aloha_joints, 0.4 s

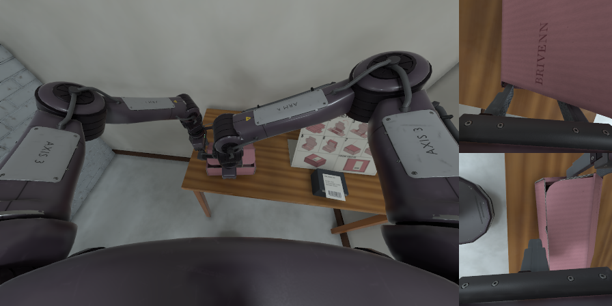R joints 100 10 -114 107 -67 -12 95, 428 3 166, 26 0 -96, 96 2 26, 0. L joints 92 18 -126 67 -49 20 56, 578 119 88, 1 -17 -99, -100 -2 0, 70. Torso joints 811. Base. Head 0 55. Camera 125 1 712, 57 0 -82, 0 -100 0
[1.606, 0.322, -2.201, 1.170, -0.855, 0.354, 0.974, 0.64, 1.752, 0.173, -1.990, 1.869, -1.174, -0.208, 1.655, 0.00, 0.811, 0.000, 0.000, 0.000, 0.001, 0.960]

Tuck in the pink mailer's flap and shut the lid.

[1.588, 0.312, -2.212, 1.162, -0.846, 0.342, 0.968, 0.64, 1.818, 0.191, -1.946, 1.812, -1.205, -0.105, 1.588, 0.02, 0.811, 0.000, 0.000, 0.000, -0.001, 0.959]
